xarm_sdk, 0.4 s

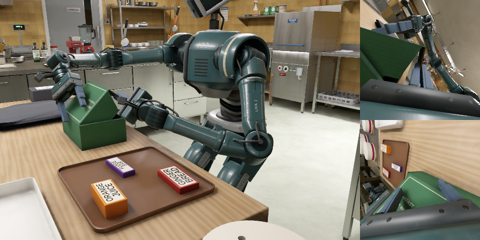R 587 -15 113, -5 67 -74, 50 -63 -60, 91. L 443 31 154, 24 -96 15, -68 -6 73, 4. Base. Camera 761 1019 372, -47 -84 -28, -87 49 -1
right.set_servo_cartesian([586.5, -15.5, 113.4, -141.1, -17.5, 24.8])
right.set_gripper_position(704)
left.set_servo_cartesian([443.4, 30.7, 154.2, 78.7, -41.8, 21.3])
left.set_gripper_position(30)
base.move(0.0, 0.0, 0.0)

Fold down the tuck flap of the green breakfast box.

right.set_servo_cartesian([586.6, -15.9, 113.4, -141.1, -17.5, 24.8])
left.set_servo_cartesian([429.2, 42.4, 181.7, 79.4, -42.4, 20.9])
left.set_gripper_position(199)
base.move(0.0, 0.1, 0.0)
